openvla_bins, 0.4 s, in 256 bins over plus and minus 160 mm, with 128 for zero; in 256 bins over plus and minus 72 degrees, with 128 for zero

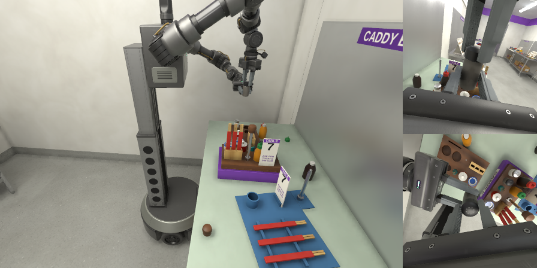R 244 -274 1021, -1 86 51, 59 42 -69, 33. L 242 -232 1046, 0 52 -86, -100 0 0, 33. Base. Camera 1507, 0 -86 -51

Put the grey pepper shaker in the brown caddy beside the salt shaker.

127 129 127 128 200 171 68 128 128 128 128 128 128 62 128 128 128
